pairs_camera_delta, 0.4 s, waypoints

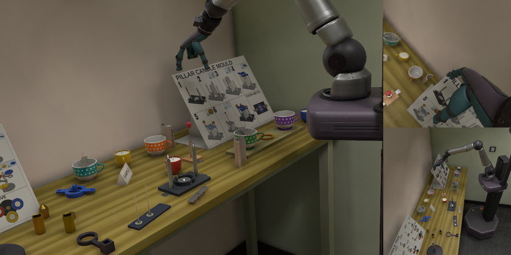R 4 -225 1682, 11 95 29, -86 -5 50, 96, tips 15 -12 123, 24 105 124, 6 106 126, -10 40 66, -21 39 60. Base. Camera 590, -10 -95 -29

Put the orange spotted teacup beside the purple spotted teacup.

position x=-113 y=+47 z=-18 rotation rx=+2.8 ry=+20.6 rz=+6.3 thumb thumb_x=+0 thumb_y=-1 thumb_z=+0 index index_x=+0 index_y=+0 index_z=+0 middle middle_x=+0 middle_y=+0 middle_z=+0 ring ring_x=+0 ring_y=+0 ring_z=-1 little little_x=+0 little_y=+0 little_z=+0 | base forward=+0 left=+0 turn_left=+0.0
